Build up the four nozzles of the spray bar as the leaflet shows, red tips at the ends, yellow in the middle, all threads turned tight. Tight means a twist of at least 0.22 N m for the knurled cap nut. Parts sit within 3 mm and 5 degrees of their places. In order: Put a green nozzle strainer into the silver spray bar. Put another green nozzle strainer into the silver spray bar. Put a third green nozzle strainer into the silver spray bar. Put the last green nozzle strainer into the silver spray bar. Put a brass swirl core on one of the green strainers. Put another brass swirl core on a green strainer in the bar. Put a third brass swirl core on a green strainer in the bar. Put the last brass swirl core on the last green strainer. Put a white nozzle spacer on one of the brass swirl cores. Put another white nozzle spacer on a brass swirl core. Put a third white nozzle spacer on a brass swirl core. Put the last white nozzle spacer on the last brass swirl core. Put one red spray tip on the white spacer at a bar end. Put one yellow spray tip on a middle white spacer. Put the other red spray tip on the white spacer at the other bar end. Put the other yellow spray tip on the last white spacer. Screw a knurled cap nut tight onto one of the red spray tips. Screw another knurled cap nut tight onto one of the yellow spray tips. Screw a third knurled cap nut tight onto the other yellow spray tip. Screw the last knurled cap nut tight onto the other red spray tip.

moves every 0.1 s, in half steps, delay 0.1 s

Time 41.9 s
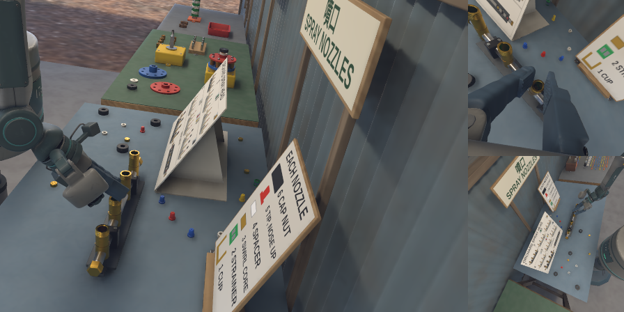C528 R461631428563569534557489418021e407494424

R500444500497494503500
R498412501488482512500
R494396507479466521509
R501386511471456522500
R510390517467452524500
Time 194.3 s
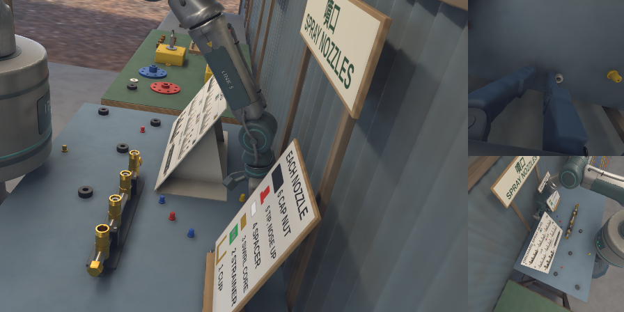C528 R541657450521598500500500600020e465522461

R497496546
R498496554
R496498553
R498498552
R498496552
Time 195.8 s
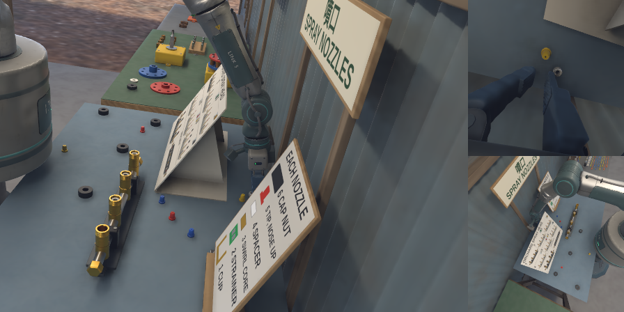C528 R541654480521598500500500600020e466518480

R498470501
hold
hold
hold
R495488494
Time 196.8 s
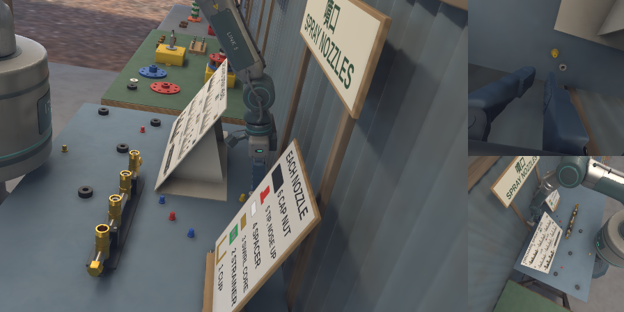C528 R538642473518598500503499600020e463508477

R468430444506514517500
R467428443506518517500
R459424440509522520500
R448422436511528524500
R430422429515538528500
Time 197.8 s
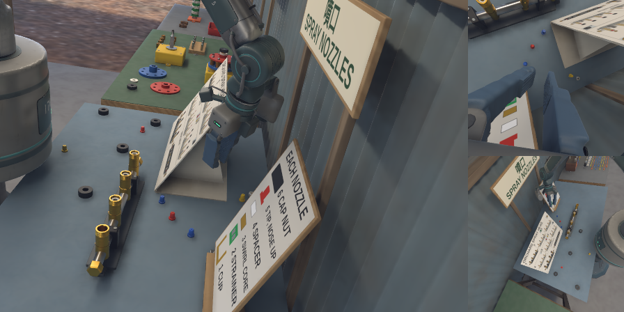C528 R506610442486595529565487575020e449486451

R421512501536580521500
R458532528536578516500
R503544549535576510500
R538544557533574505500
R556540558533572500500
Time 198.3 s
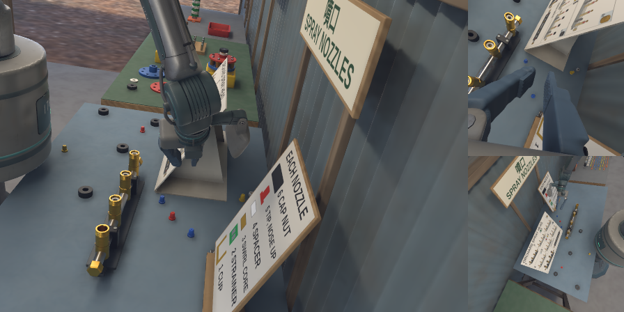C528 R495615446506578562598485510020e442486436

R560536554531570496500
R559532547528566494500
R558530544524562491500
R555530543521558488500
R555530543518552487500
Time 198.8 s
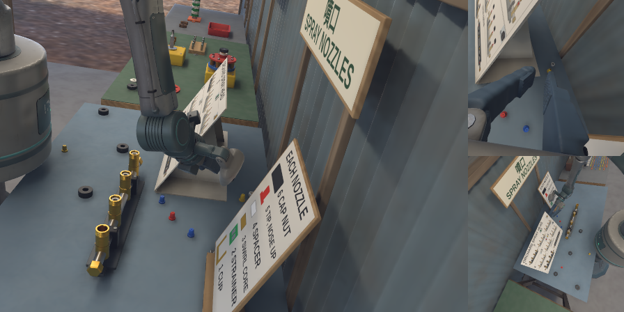C528 R510625459547560565586487450020e447496434

R557534546511536490500
R559538552506520493500
R558538555
R554538554
R552534551
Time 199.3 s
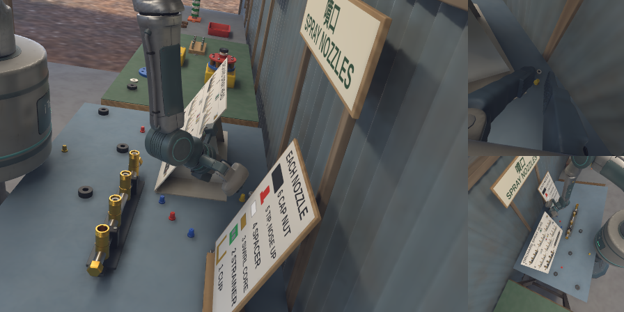C528 R525635471564553556572487431020e457508443

R552534551
R549532548
R545532545
R537524538
R529518529500502500500
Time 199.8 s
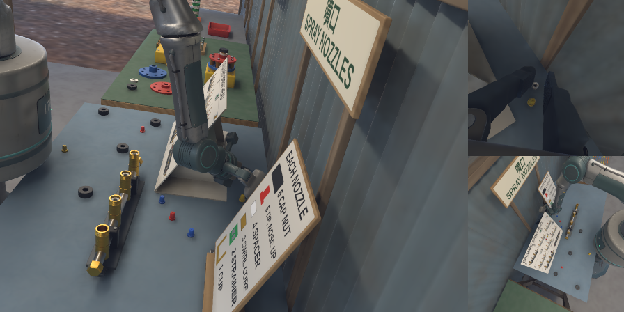C528 R538644482563553557572487432020e463520454

R515508517
hold
hold
hold
R498512501
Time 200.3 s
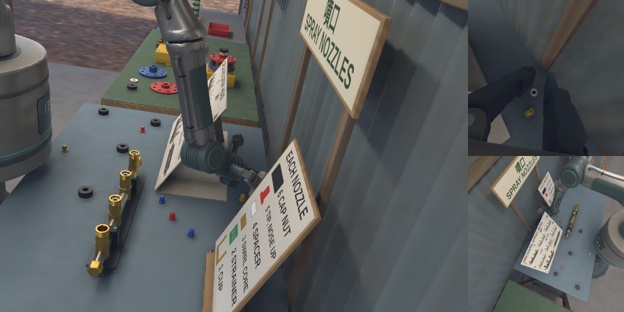C528 R541646485564553556571487431020e464524457

R498528501
R496534502
R496528502
R496520502
R498516501
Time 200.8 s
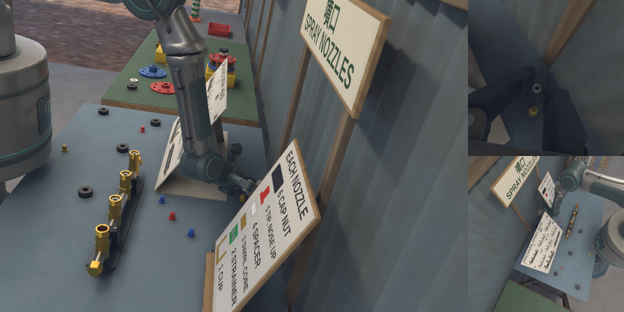C528 R541653485564553556571487431020e465530457

R498512501
R498508501
R498502501
hold
hold
R498498501498500501497
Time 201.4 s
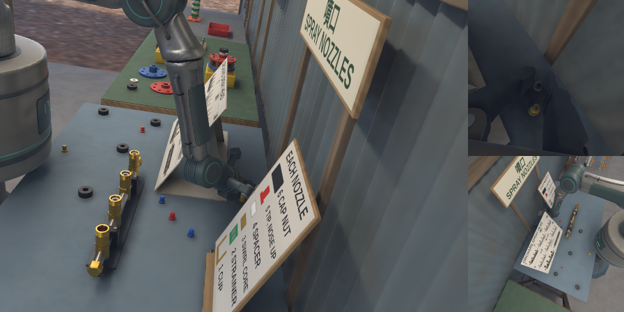C528 R541655485564552556571487431020e465533457

R498496501
hold
R498494501499500498500
hold
R496496502
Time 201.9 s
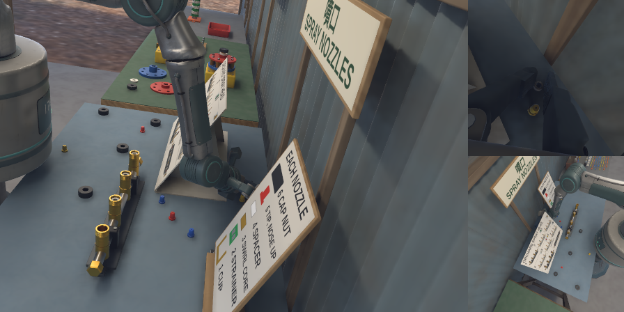C528 R541655485564553556571487431017e465532457

hold
hold
R498496501
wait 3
R498496501500500500493
hold
hold
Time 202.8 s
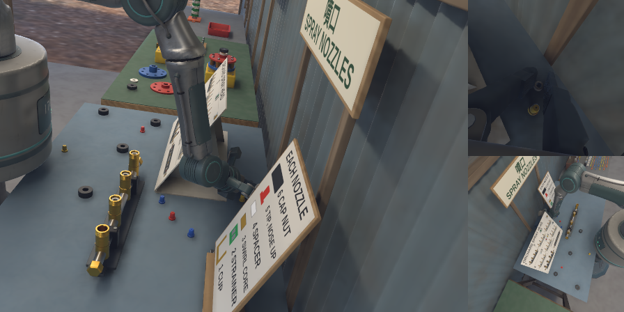C528 R541655485564553556571487431015e465532457

hold
hold
R496496502500500500495
hold
hold
R499498503
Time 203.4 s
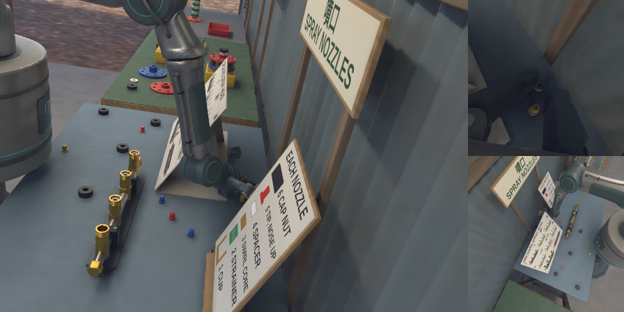C528 R541655485564553556571487431014e465532457

R498494501
R495476498
R488456492
R470440479
R454436462
R446440455
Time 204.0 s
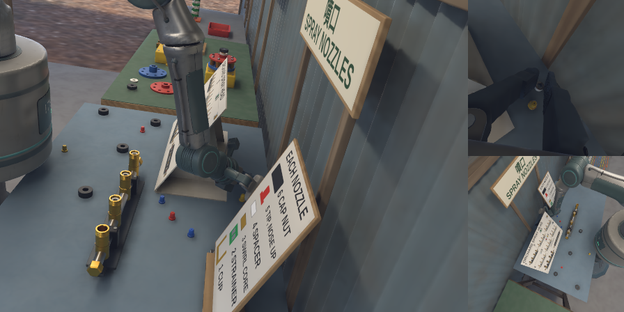C528 R538646482564553556571487431014e464524455

R447448456
R448454458
R449456457
R447456456
R444454455
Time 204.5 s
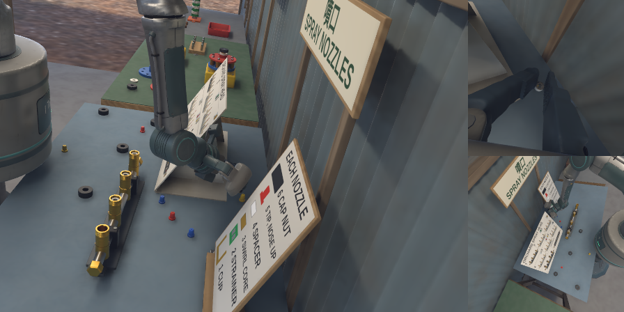C528 R525634470564553556571487431014e458510446

R440450451
R435446444
R424438436
R416434429
R410436425
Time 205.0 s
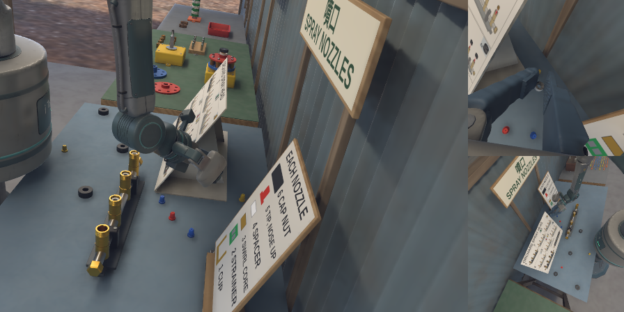C528 R508621456564553556571487431014e447496434

R408442421502500499500
R407452418508506494500
R407462413515512489500
R408486410521518484500
R410506410524520480500
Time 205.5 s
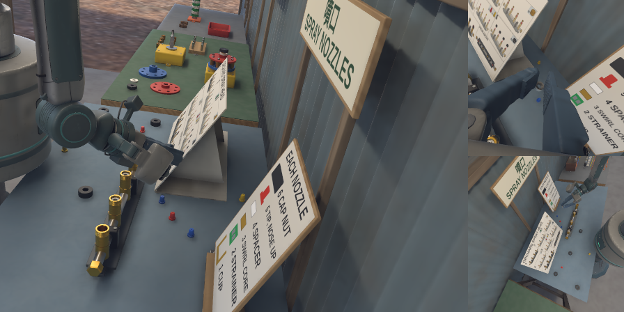C528 R485608434570546555566488426014e427486417

R411514407512506488500
R412510406496488500500
R421512415476470511500
R436524428467464515500
R463542453475472512500
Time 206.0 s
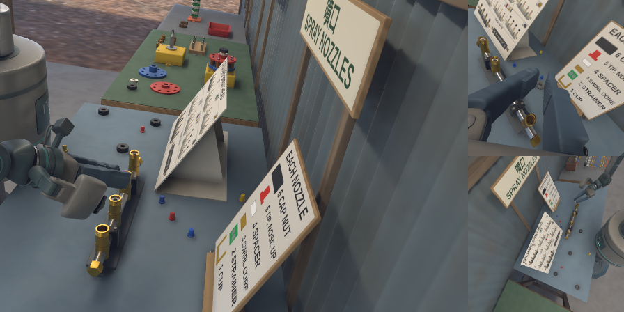C528 R464612412568544559570485431014e409493398

R484552481
R497540497
R498514501498500501500
R498498501
R499496503498500501500
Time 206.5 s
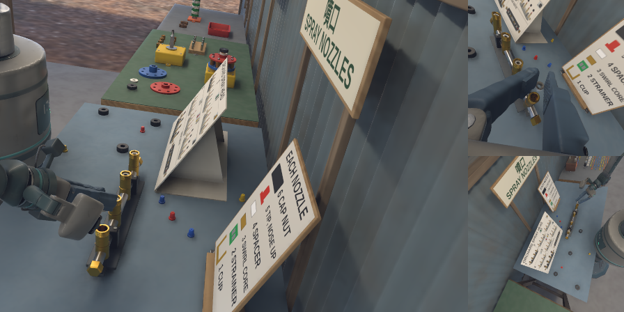C528 R460621407560551561577483438014e408497395

hold
R498500501
R497512495
R498526490
R499534489
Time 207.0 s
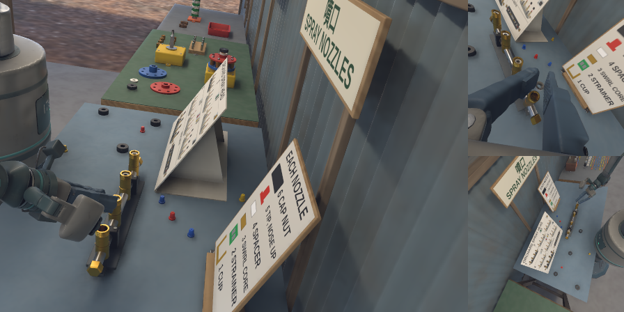C528 R461623406560552561577483439014e408498395

R498534492
R498528496
R497520499
R498512501
R496508502
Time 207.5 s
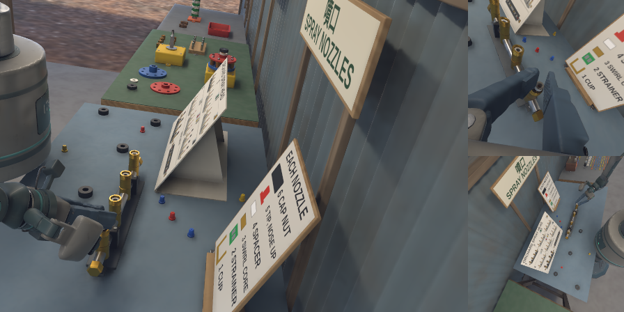C528 R461630405560552561577483439014e409506392

R496504502
R498502501
hold
hold
R498502501500500500510
R498502501500500500505
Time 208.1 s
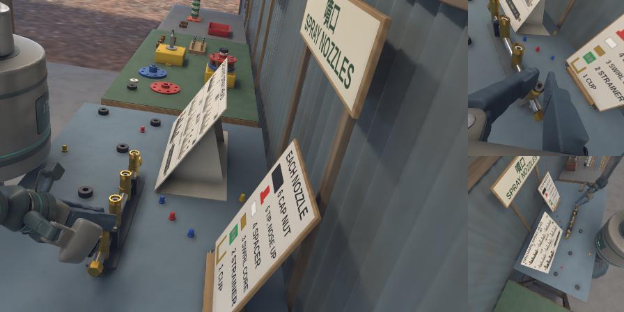C528 R461631405560552561577483439014e409507392

hold
R498502501498500501500
hold
hold
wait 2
R500480500
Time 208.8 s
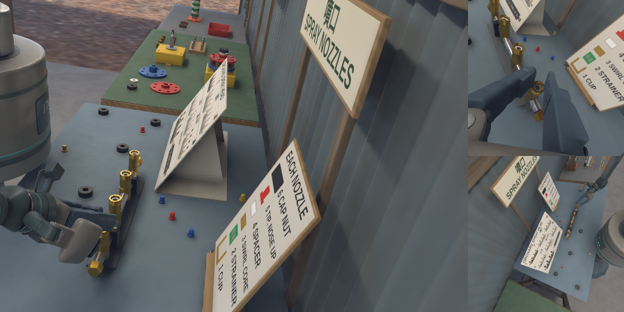C528 R461631405560551561577483439019e409507392

R504458505
R520452535497494503500
R540464572496488506497
R557486595495482509500
R561502598495480509500
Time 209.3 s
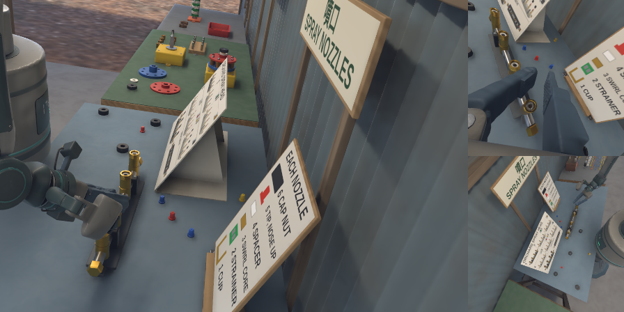C528 R467623413555555563581484443016e413499398

R559514598495478509500
R556520597495480509500
R554528596495480509500
R552538593494480507500
R547554582493480508500
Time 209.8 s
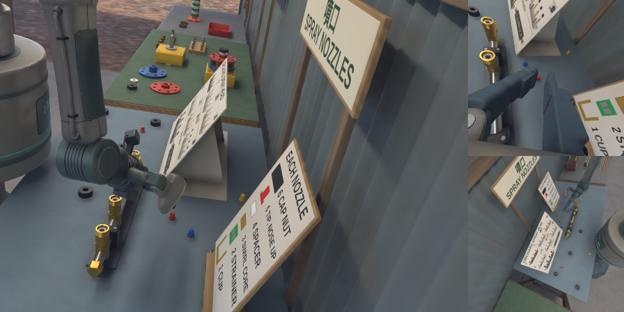C528 R482629438538561569591489460016e433499413

R539568570494484507500
R523568545496488506500
R508556523497492503500
R500530504
hold
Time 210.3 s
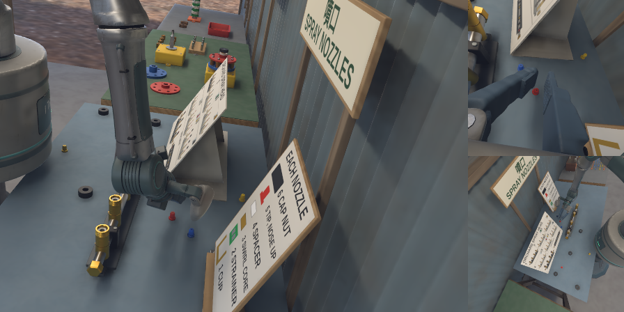C528 R490645451526566571596493471016e447511423

hold
hold
R499512503
R499524503
R496530502
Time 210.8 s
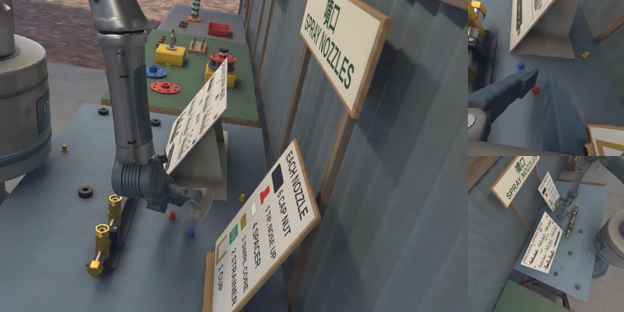C528 R490647451526566571596493471016e447513423

R498526501
R498522501
R498516501
R498510501
R498504501
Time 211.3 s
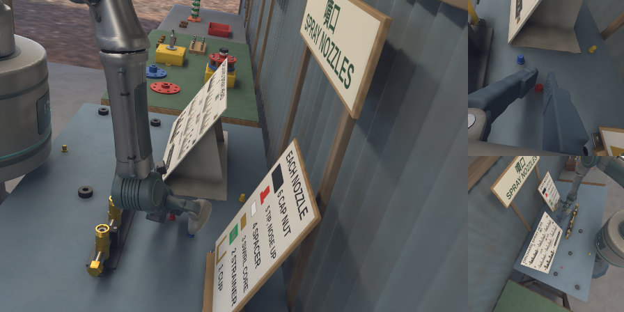C528 R490653451526566571596493471016e449520422

R496502502
hold
R498498501500500500492
hold
hold
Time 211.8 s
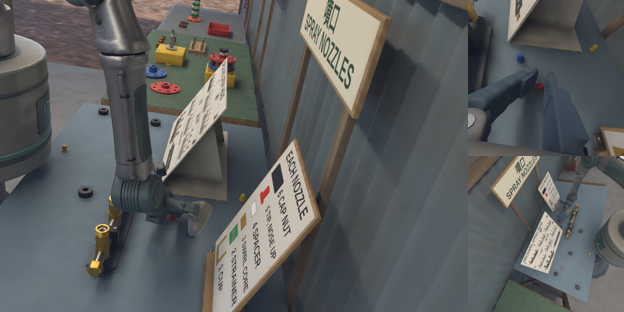C528 R490654451526566571595493471014e449521422

hold
R496496502500500500497
hold
hold
hold
R498478501
